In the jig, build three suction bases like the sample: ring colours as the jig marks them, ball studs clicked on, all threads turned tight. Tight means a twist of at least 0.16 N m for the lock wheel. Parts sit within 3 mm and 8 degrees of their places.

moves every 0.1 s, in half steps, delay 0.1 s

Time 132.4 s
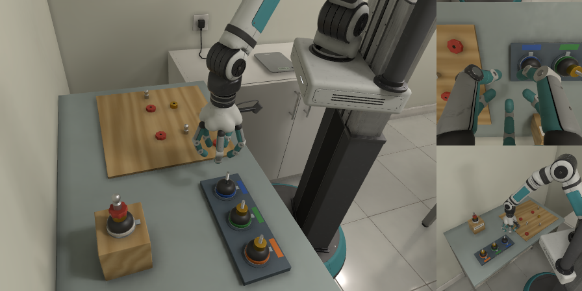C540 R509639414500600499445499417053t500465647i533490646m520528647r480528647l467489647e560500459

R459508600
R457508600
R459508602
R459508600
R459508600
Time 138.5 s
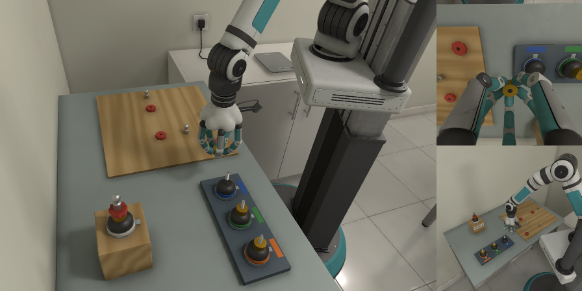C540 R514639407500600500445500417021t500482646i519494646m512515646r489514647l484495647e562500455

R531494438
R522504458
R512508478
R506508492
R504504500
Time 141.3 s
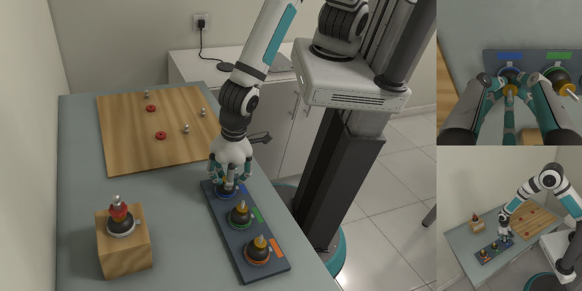C540 R519652396500600500445500417023t500481647i520493647m513516647r489515647l483495647e559509444

R502498502t500500501i499500500m500499500r500499500l501500500
Rt500499500i501500500m500501500r500501500l499500500
R502498502m500501500r500501500
Rt500499499i501500499m500501499r500501499l499500499
R502500502m501501499r499501499
Rt500495499i505499499m503504499r497504499l495498499
R502492502t500492500i510497500m505507500r494508500l490496500
R502472502t500489500i511496500m506509500r493510500l488495500
R502452502t500489501i512496501m507509501r493510501l487495501
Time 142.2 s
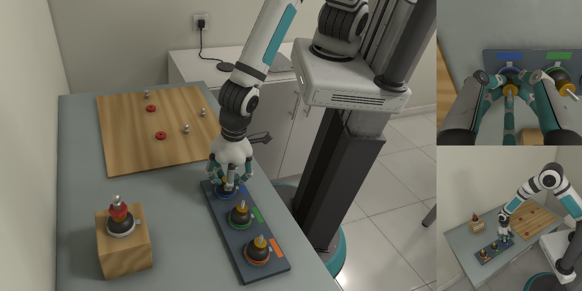C540 R519651396500600500445500417036t500474646i527492646m516521646r485521646l477493646e560507445

R500436504t500490500i510497500m506508500r494509500l489496500
R500432510i506498500m504505500
R498450528i502499500r498503500
R496474550
R495500574
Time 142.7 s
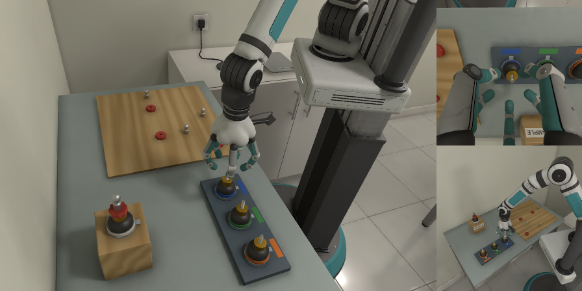C540 R518637400500600500445500416059t500463646i537488646m522530646r478531647l464488646e565500454

R493516592
R491524602
R491524606
R493526606
R493526604
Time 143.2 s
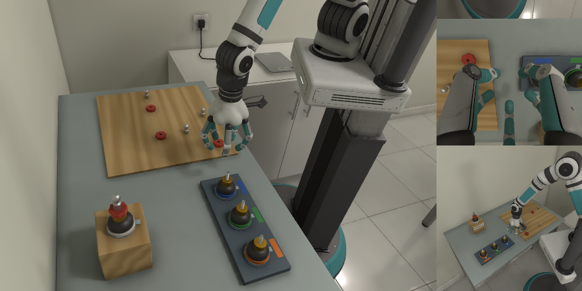C540 R516642425500600499445499417060t500462646i537488646m523530646r478531647l464488646e562497464

R493530596
R493534586
R497536562
R498534534
R500526514
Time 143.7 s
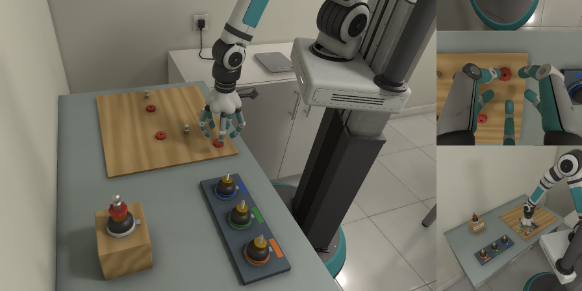C540 R514652447500600499445500417060t500462646i537488646m523530646r478531647l464488646e554499469

R502516506502498500500
R502506502
hold
hold
R502512502t500501500m499499500r501498500l501500500
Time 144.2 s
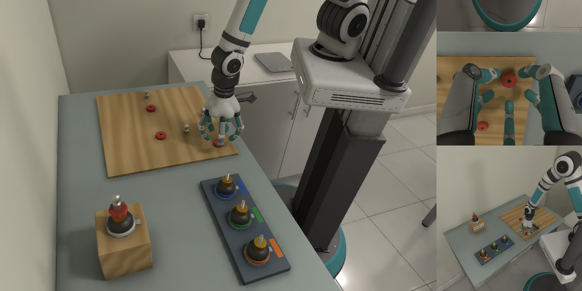C540 R514655447500600500446500416060t500462646i537488646m523530646r478531647l464488646e553500468

R502526502t500505500i496501500m497497500r503496500l504501500
R502530502r503496500
R502524502t500505500i496502500m497497500r503496500l504501500
R502516502t500505500i496502500m497497500r503496500l504501500
R502508502t500505500i496502500m498496500r503496500l504501500
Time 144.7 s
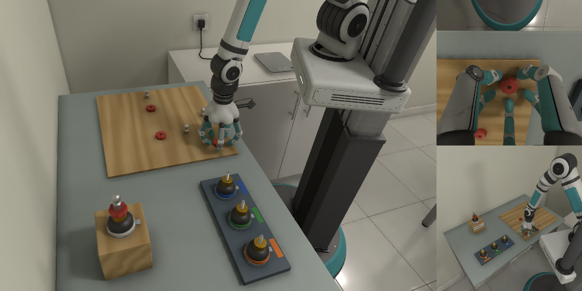C540 R514661447500600500446501416050t500468646i533489646m520527646r481527647l468489646e548505465

Rt500505500i496501500m498496500r503496500l504502500
Rt500505500i496501500m498496500r503496500l504502500
Rt500505500i496501500m497497500r503495499l504502500
Rt500505500i496501500m497497500r504495499l504501500
Rt500505500i496501500m497497500r503495500l505501500
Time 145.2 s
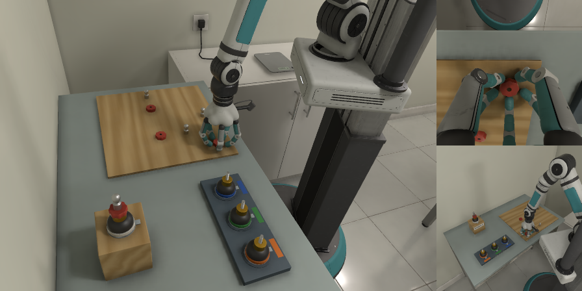C540 R514662447500600500446500416036t500475646i528491646m516522646r485521647l473492646e548505465

Rt500501500i496501500m497496500r501500500
Rt500499500i496501500l505501500
R502500502i496501500m497496500r499501499l505502500
Ri496502500m501500500
Rt500504499i498501499m498497499r502497499l502501499
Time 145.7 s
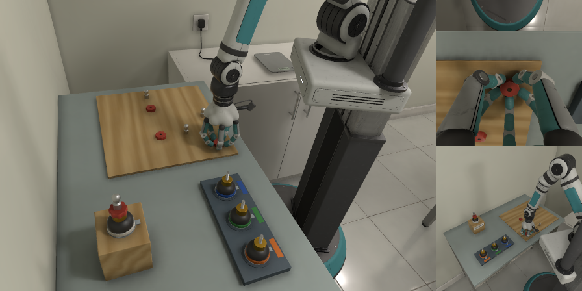C540 R514662447500600500446500416033t500475647i523492647m514519647r485521647l478493647e548505465

Rt500507497i493503496m495493496r506492497l508503496
R502498502t500511495i488504493m492488493r509488494l512504493
Ri487504493m491488492r508488493l513504492
R502496502m492488493l513504493
R502492502
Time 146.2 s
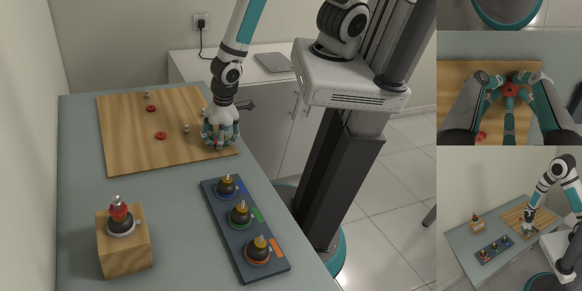C540 R514662448500600500446500416030t500478646i522492646m513518646r486519646l479493646e548505465

R502472502
R502450502i489505494r508490494
R502430502
R504420496
R508432478
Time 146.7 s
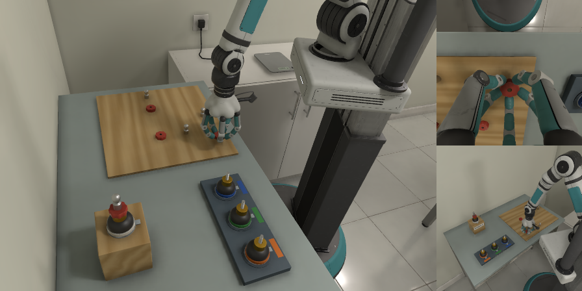C540 R514650447500600500446500416030t500478646i522492646m514518646r486519646l479493646e558496471

R512452454
R517470426500500500500l512503494
R523482406
R527488398
R527490396
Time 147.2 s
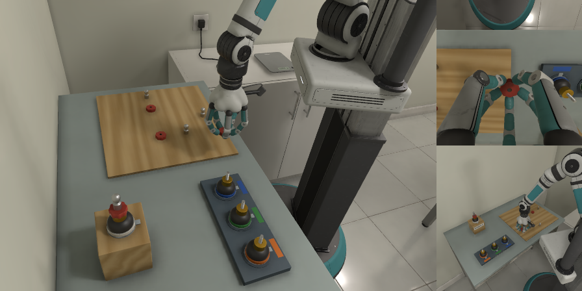C540 R518640429500600501445500416030t500478646i522492646m514518646r486519646l479493646e565495464

R527490398
R525490398
R525488396
R525488396
R525488396
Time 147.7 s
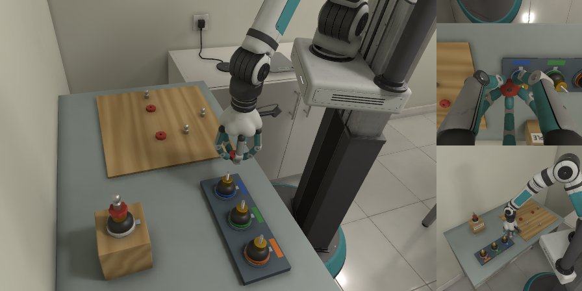C540 R524638401500600501445501416029t500478646i522492646m513518646r486519646l479493646e568499452

R527490396i489506495r508489494l512502495
R527490396
R527490398
R525488398
R525490398
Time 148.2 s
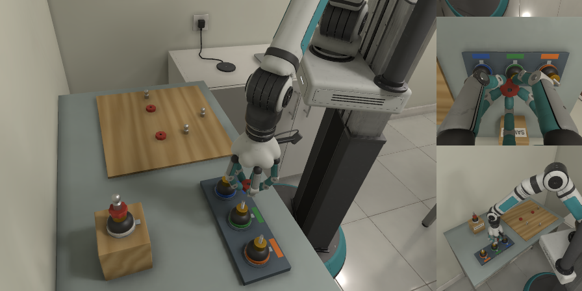C540 R531636372500600501445501416030t500478646i522493646m513518646r486519646l479493646e570508439

R523496404
R521504416
R515516442
R510526468
R506524488
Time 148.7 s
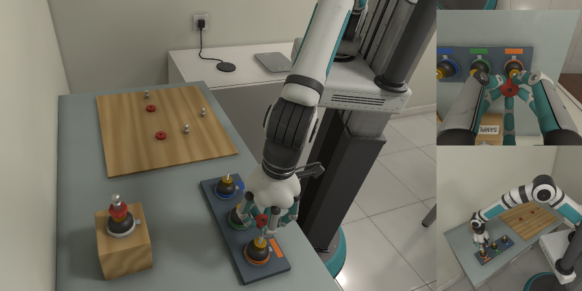C540 R536637350500600501445501416030t500478646i522493646m513518646r486519646l479493646e570518427

R502516498
hold
R500500502
hold
Rm492489494r509489493l512502494
hold
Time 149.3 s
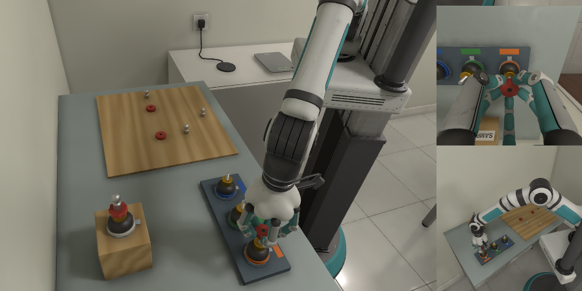C540 R536641349500600500445500416030t500478646i522493646m513518646r486519646l479493646e570520426

R502500502
R502504504
R502508504
R502510502
R502510502
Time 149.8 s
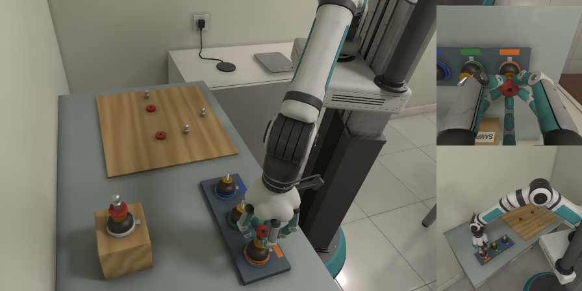C540 R537642349500600500445500416030t500478646i522493646m513519646r486519646l480493646e570521426

R502508502
R502504502
hold
hold
R500506502
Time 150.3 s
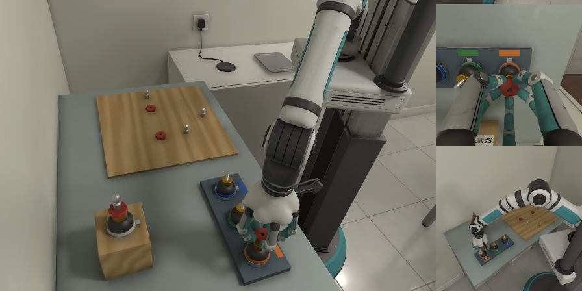C540 R537644349500600500445500416030t500478646i522493646m513519646r486519646l480493646e570521425

R500514502
R502514502
R502510502500504500500
R502506502500518500500
R502500502498536500500
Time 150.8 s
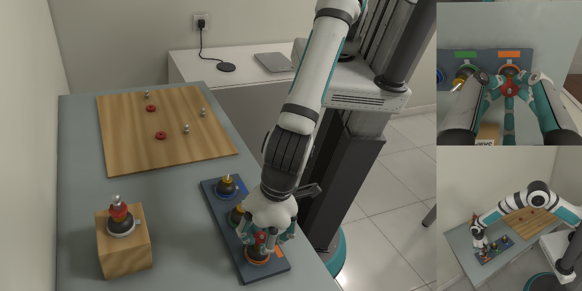C540 R537647349500600500441500419029t500478646i522493646m513518646r486519646l480493646e569523424

R502500502498566500500
R502502502500592500500
R502502502500606500500
R502500502500608500500i489505495m493489494r510489493
R502500502500608500500
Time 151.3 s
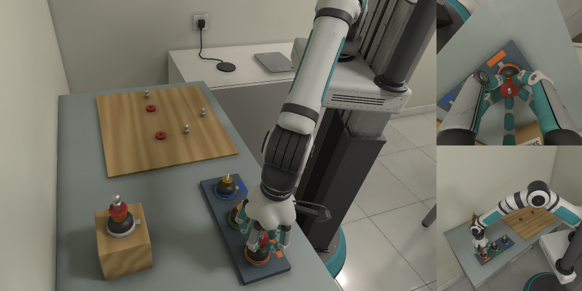C540 R537647349500600500401500487029t500478646i522492646m513518646r486519646l480493646e569523424

R500502500500608500500
R500502500500608500500
R500500502500608500500
R500502502500608500500
R500502500500608500500
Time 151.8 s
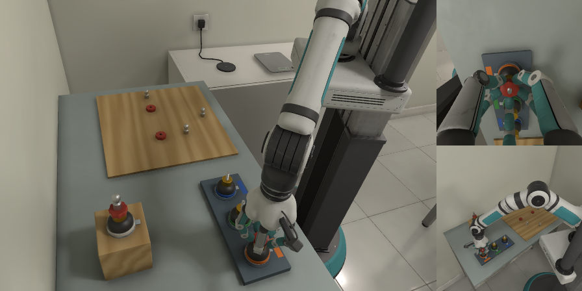C540 R537647349500600500435500576029t500478646i522492646m514518646r487519646l480493646e569523424

R500500502500608500500
R500502502500608500500
R500502502500594500500t500510495m492489493l511501495
R500500502500564500500
R500500502500534500500
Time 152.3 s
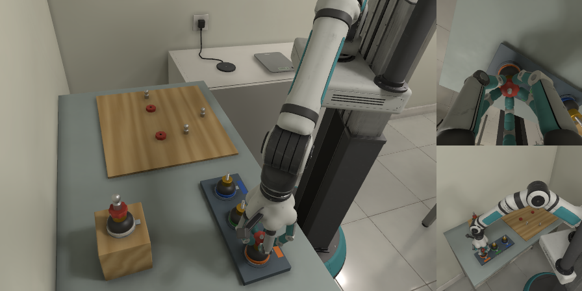C540 R537647349501600500514500599029t500478646i522492646m514518646r487519646l480493646e569523424

hold
hold
R500500502500498502500t500508496i492505495m493491495r507490494l509500496
R500500502500496502500t500503499i497502499m497497499r503496498l504500499
R500500502500494500500t500499500i501500500m501500500r500501500l499500500
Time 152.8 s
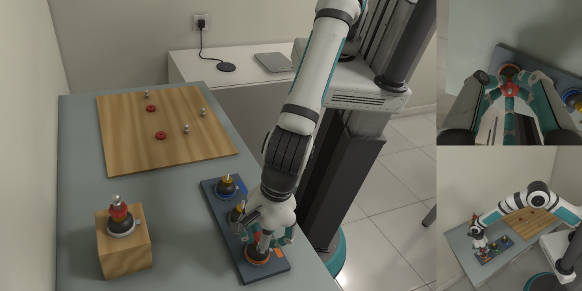C540 R537647349500600500519500598030t500478646i522492646m514518646r487519646l479493646e569523424

R500500502500494500500m501500500
R500502502500494500500t500499500m501500500r500501500
R500502502500490500500t500499500i501499500m501500500l499500500
R500500502500468500500t500497500i503499500m502502500r499502500l498499500
R500498502500442500500t500495500i504498500m503504500r498504500l495498500
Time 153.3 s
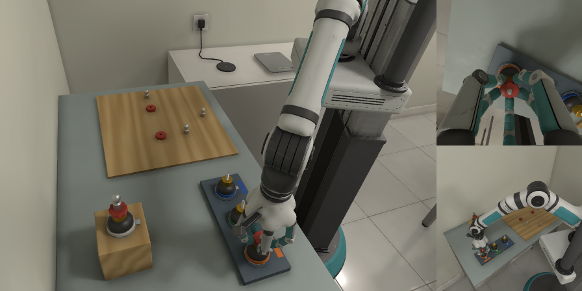C540 R537648349500600500506500600035t500475647i524491646m515520647r485521646l477493647e569523424

R500498502500420500500i503499500m503504499r498504499
R502498502500404500500t500498500m501502500r499502500
R502498502500396500500t500499500i501500500r499500500
R502496502500396500500l499500500
R500496504500396500500l499500500
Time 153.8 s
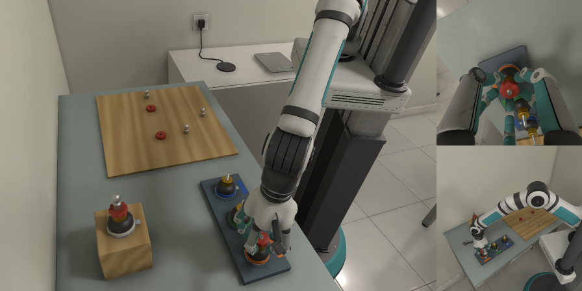C540 R537648349500600501428499569042t500471647i527490646m517523647r483524646l473491646e569523424

R500498504500396500500i501500500
R500498502500396498500m500501500
R502498500500396498500
R502498502500396500500
R502498502498396500500
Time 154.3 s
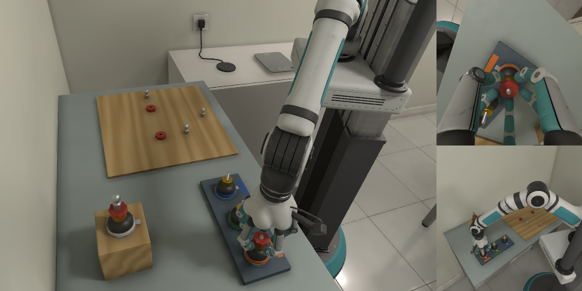C540 R537648349500600500402500480042t500471647i528490646m517524647r483524646l472491647e569523424

R500498502498396500500
R500498502500396500500
R502498502500396500500
R502498502500396500500
R500498502500396500500
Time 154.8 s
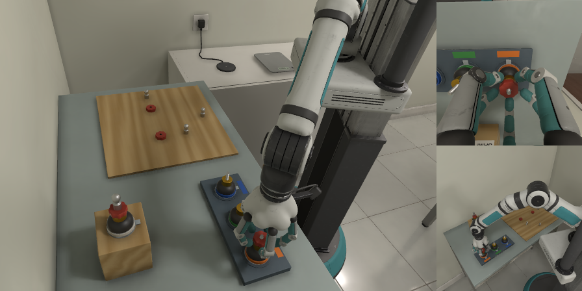C540 R537648349500600500461500408043t500471647i528490646m517524647r483524646l472491647e569523424

R500498502500396500500
R502498502500396500500
R502498502500396500500
R502498502500396500500
R502498504500396500500
